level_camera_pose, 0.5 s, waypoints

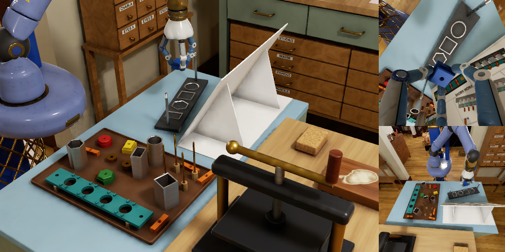R -53 696 1387, -1 100 -1, 96 0 -28, 44, tips 0 -28 145, 27 15 146, -27 15 146. Base. Camera 1660, -2 56 83, 100 3 0
R487674597499600499596500472044t500500500i500500500m500500500 B500500500

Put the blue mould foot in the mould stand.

R489698607500600500595500469029t500510496i481493493m519493493
